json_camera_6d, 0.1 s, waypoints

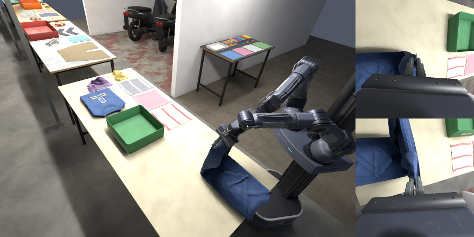R 377 59 1144, -51 61 61, -49 -79 37, 4. L 196 142 1022, -51 60 62, -48 -79 38, 7. Base. Camera 1045, 8 -76 -64
{"right": {"position": [0.377, 0.059, 1.144], "rotation": [-0.708, 0.107, -0.698, -0.488, -0.788, 0.375], "gripper": 0.004}, "left": {"position": [0.196, 0.142, 1.022], "rotation": [-0.714, 0.109, -0.691, -0.484, -0.790, 0.375], "gripper": 0.007}, "base": [0.000, 0.000, 0.000]}

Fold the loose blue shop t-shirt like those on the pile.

{"right": {"position": [0.385, 0.081, 1.150], "rotation": [-0.708, 0.106, -0.698, -0.487, -0.789, 0.374], "gripper": 0.000}, "left": {"position": [0.204, 0.165, 1.027], "rotation": [-0.714, 0.109, -0.691, -0.484, -0.791, 0.375], "gripper": 0.006}, "base": [0.000, 0.000, 0.000]}
